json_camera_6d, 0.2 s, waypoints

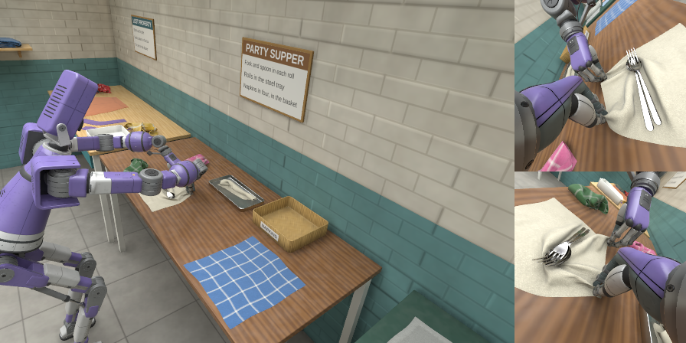R -369 108 1721, -4 86 50, -58 -43 69, 0, tips 14 38 126, 21 51 125, 4 47 126, -12 47 122. L -463 33 1797, 1 85 53, -84 -28 46, 0, tips 11 -40 124, 21 -49 125, 4 -51 126, -13 -47 122. Base. Camera 937, 7 -88 -46
{"right": {"position": [-0.369, 0.108, 1.721], "rotation": [-0.815, 0.264, -0.516, -0.578, -0.432, 0.692], "gripper": 0.000, "thumb": [0.014, 0.038, 0.126], "index": [0.021, 0.051, 0.125], "middle": [0.004, 0.047, 0.126], "ring": [-0.012, 0.047, 0.122]}, "left": {"position": [-0.463, 0.033, 1.797], "rotation": [-0.538, 0.453, -0.711, -0.843, -0.276, 0.462], "gripper": 0.000, "thumb": [0.011, -0.040, 0.124], "index": [0.021, -0.049, 0.125], "middle": [0.004, -0.051, 0.126], "ring": [-0.013, -0.047, 0.122]}, "base": [0.000, 0.000, 0.000]}

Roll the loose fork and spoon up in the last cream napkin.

{"right": {"position": [-0.369, 0.108, 1.721], "rotation": [-0.814, 0.263, -0.517, -0.579, -0.435, 0.690], "gripper": 0.000, "thumb": [0.017, 0.065, 0.115], "index": [0.019, 0.037, 0.120], "middle": [0.005, 0.041, 0.123], "ring": [-0.012, 0.048, 0.122]}, "left": {"position": [-0.463, 0.032, 1.797], "rotation": [-0.538, 0.451, -0.713, -0.843, -0.269, 0.466], "gripper": 0.001, "thumb": [0.016, -0.052, 0.121], "index": [0.020, -0.040, 0.122], "middle": [0.004, -0.046, 0.123], "ring": [-0.012, -0.048, 0.122]}, "base": [0.000, 0.000, 0.000]}
